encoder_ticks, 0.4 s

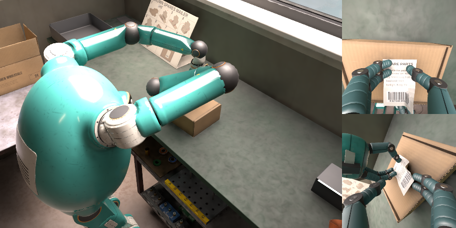R joints 114 42 -103 134 -146 78 94, 453 -10 145, 75 19 -64, -46 -54 -70, 57, tips 0 -37 146, 12 37 147, -12 37 147. L joints 102 29 -79 70 -86 85 -22, 534 -1 106, 0 0 -100, 9 -100 0, 30, tips 0 24 145, 12 -23 146, -12 -23 146. Torso joints 463. Base. Camera -275 -849 982, 47 60 -64, 79 -62 0
3347,2531,874,3567,389,2940,3112,57,0,-37,146,12,37,147,-12,37,147,3213,2375,1145,2846,1067,3015,1795,30,0,24,145,12,-23,146,-12,-23,146,463,0,0,2048

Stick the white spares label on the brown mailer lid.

3355,2535,870,3598,394,2957,3129,57,0,-37,146,12,37,146,-12,36,147,3206,2370,1142,2836,1067,3012,1788,31,0,25,146,12,-23,148,-12,-23,147,463,0,0,2048
